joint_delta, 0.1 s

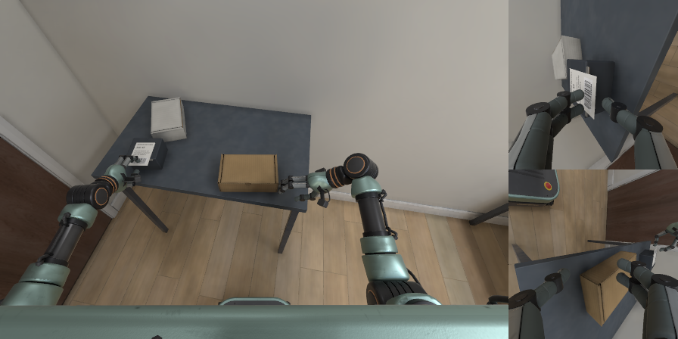R joints 8 8 93 53 -94 -79, 478 -121 875, 6 70 -71, 6 71 71, 68, tips 0 -43 145, 12 42 146, -12 42 147. L joints -3 34 88 38 -29 -5, 593 437 869, 83 -1 -56, -56 1 -83, 26, tips 0 22 146, 12 -21 147, -12 -21 147. Torso joints 772. Base. Head 0 55. Camera 125 1 1523, 57 0 -82, 0 -100 0

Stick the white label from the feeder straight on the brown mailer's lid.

Rt500500500i500500500m500500500 L533477461507500465501t500499500i500500500m500501500 E500500
